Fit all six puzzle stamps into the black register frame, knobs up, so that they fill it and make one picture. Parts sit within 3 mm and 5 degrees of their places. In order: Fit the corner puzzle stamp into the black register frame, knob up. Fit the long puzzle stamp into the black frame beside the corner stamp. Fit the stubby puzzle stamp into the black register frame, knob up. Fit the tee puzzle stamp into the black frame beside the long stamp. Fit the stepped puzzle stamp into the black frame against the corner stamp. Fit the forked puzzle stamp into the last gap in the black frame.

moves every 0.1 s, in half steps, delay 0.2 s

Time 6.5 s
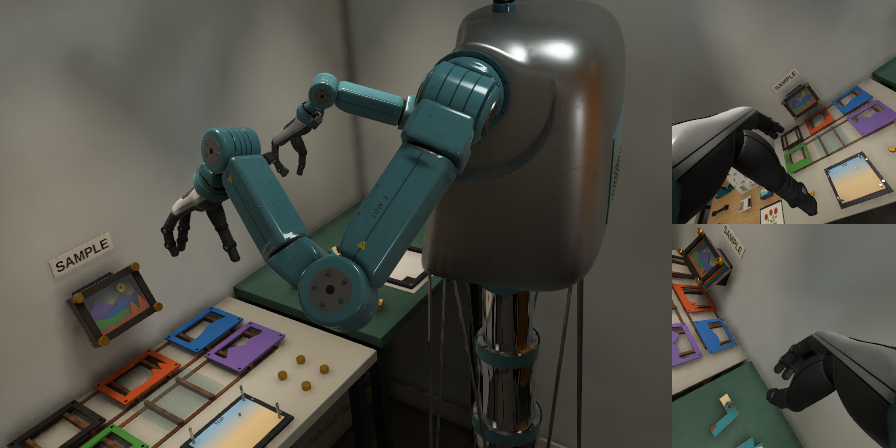C526 R457646630500600500404500527020t515529624i524564625m506564625e550615616 L433627491500600500590500457096t515512623i521394624m504394625e491617430

hold
Rt500499500
hold
hold
hold
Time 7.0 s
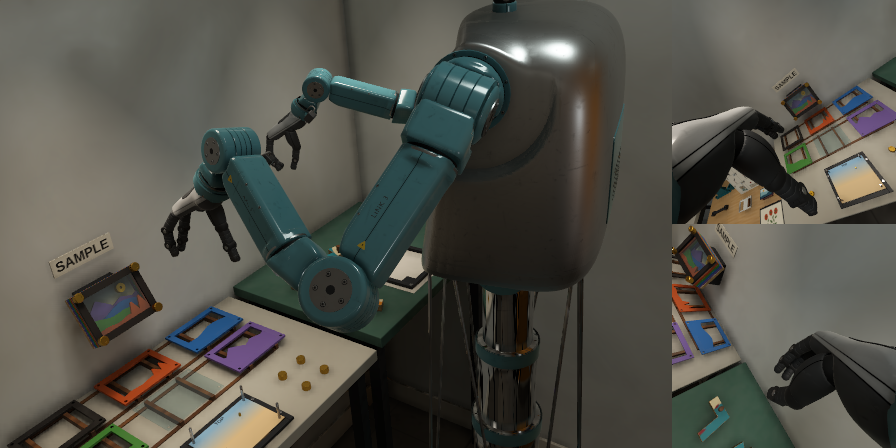C526 R455645632500600500404500527021t515529624i524565625m506565625e548613616 L433627491500600500590500457096t515512623i521394624m504394625e491617430

R500502500
R500506500e501508501 L500506500e499506499
R500516500e501518501 L500516500e500514497
R500524500e500528500 L500524500e498522496
R500532500e500536497 L500532500e498530496
R500542500e500544497 L500540500e500538497
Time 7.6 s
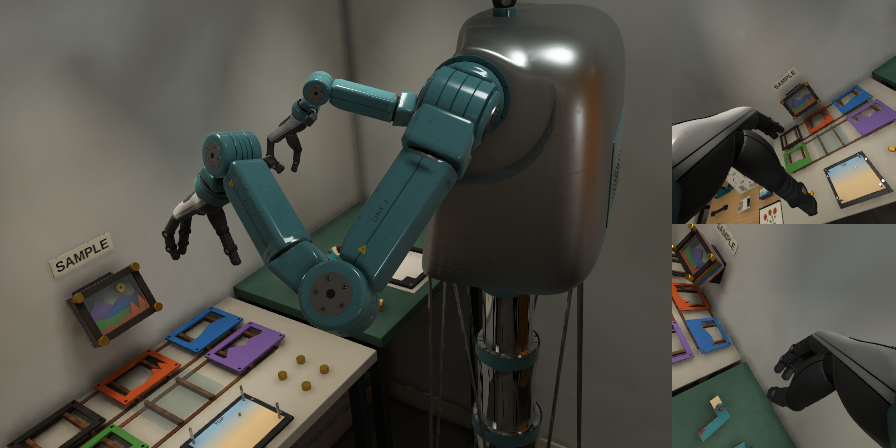C526 R455648632500600500404500527021t515529624i524565625m506565625e548616616 L433630491500600500590500457096t515512623i521394624m504394625e491620430

R500548500e501546499 L500548500e503542497
R500552500e501548499 L500552500e504544496
R500550500e501548499 L500550500e501544496
R500546500e499548499 L500548500e500544497
R499542501e499546499 L500544500e499542499
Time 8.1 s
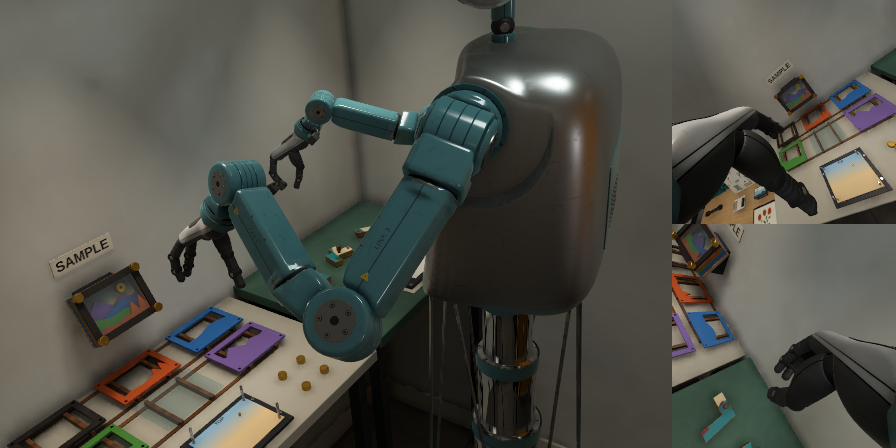C526 R455661632500600500404500527021t515529624i524565625m506565625e548629616 L433643491500600500590500457096t515512623i521394624m504394625e491631429

R500544500e500546500 L500544500e499542499
R499544499e500546500 L500544500e499542499
R500542500e499546501 L500542500e496540499
R500542500e499546501 L500542500e496542499
R500544500e499548501 L500544500e499542499
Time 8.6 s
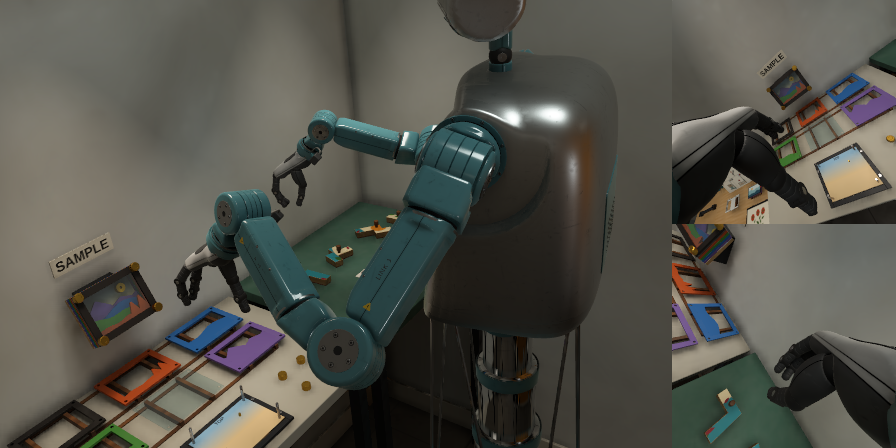C526 R455672632500600500404500527021t515529624i524565625m506565625e548641615 L433655491500600500590500457096t515512623i521394624m504394625e491642428

R500548500e500548500 L500546500e499542499
R500544500e499546501 L500542500e497542500
R500544500e499546501 L500542500e497542500
R500540500e499546501 L500542500e496540499
R500542500e499546501 L500544500e497540497
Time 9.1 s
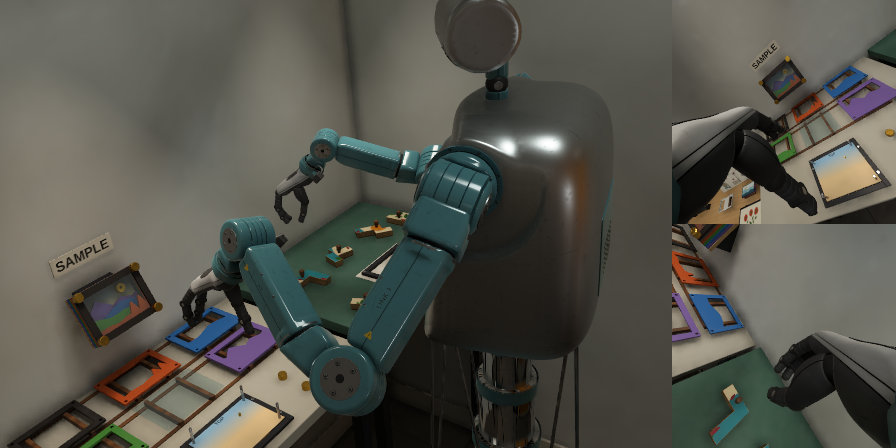C526 R455684632500600500404500527021t515529624i524565625m506565625e548654616 L433667491500600500590500457096t515512623i521394624m504394625e491654428

R500540500e500546503 L500540500e496540499
R500542500e500546503 L500540500e496540499
R500542500e500546503 L500542500e496540499
R500544500e499548501 L500544500e497542497
R500546500e499548501 L500544500e497542497
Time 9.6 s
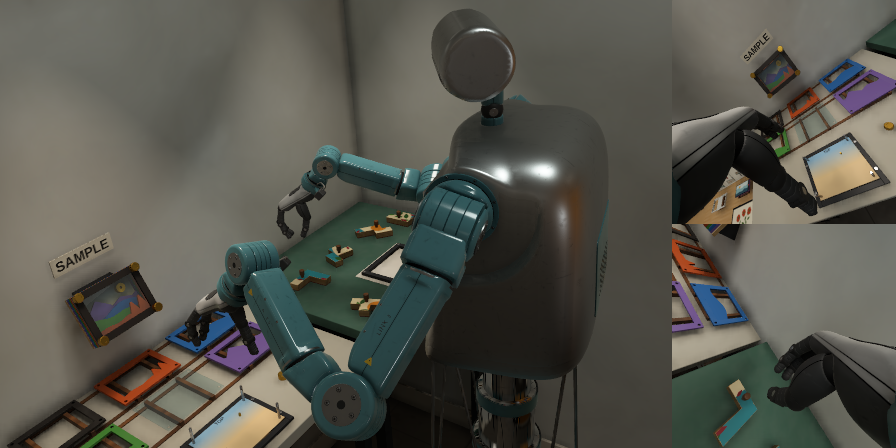C526 R455695632500600500404500527021t515529624i524565625m506565625e547666616 L433678491500600500590500457096t515512623i521394624m504394625e490664427

R500544500e499548501 L500544500e497540497
R500540500e499546504 L500540500e494538497
R500540500e499548504 L500540500e494540497
R500540500e499548504 L500540500e494540497
R500536500e499548504 L500538500e494538497
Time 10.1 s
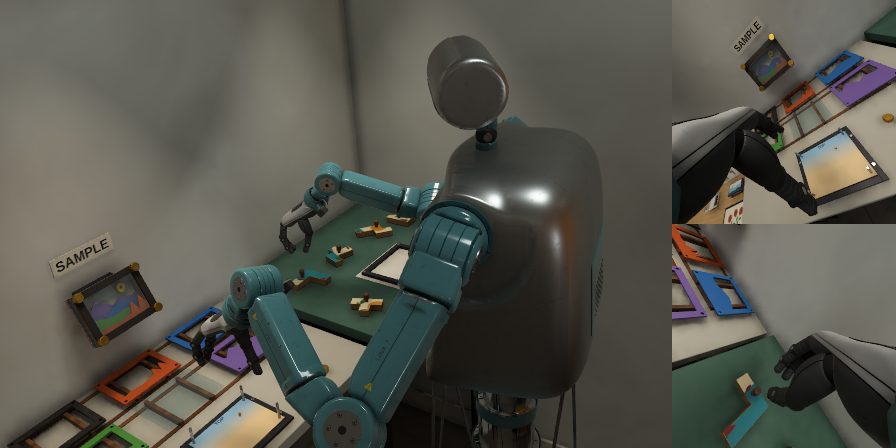C526 R455707632500600500404500527021t515529624i524565625m506565625e547679617 L433689491500600500590500457096t515512623i521394624m504394625e489675426

R500530500e496544504 L500530500e490536496
R500520500e497532503 L500520500e491524498
Re499516501 L500510500e496510496
hold
hold
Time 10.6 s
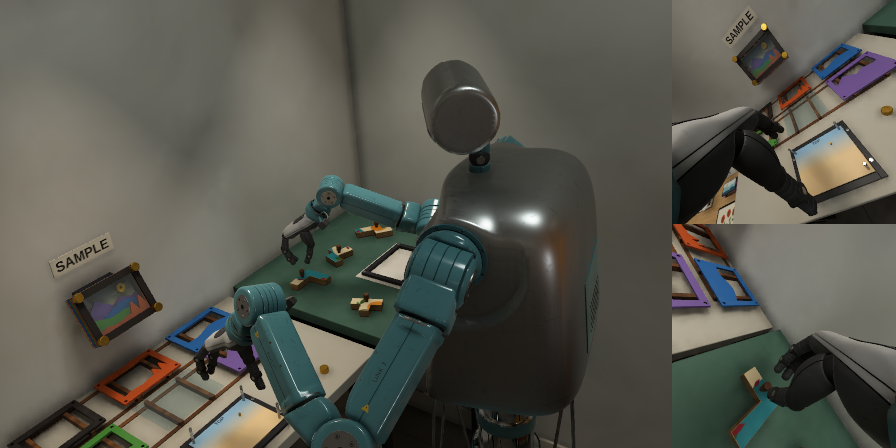C526 R455713632500600500404500527021t515529624i524565625m506565625e546688618 L433696491500600500590500457096t515512623i521394624m504394625e487683425

L500502500
hold
hold
R500512500
R499522501
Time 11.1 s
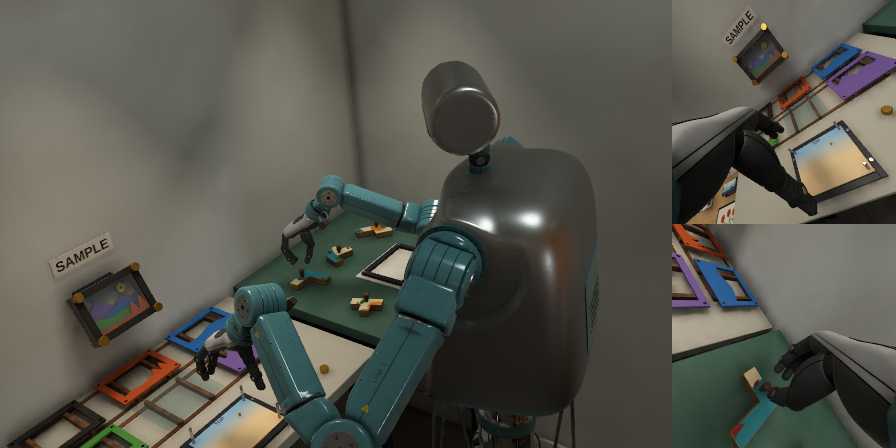C526 R455713632500600500404500527021t515529624i524565625m506565625e546688618 L433696491500600500590500457096t515512623i521394624m504394625e487683425

R499528501
R500526500
R500526500
R500528500t500502500i500498500m500498500
R500522500i500499500m500499500
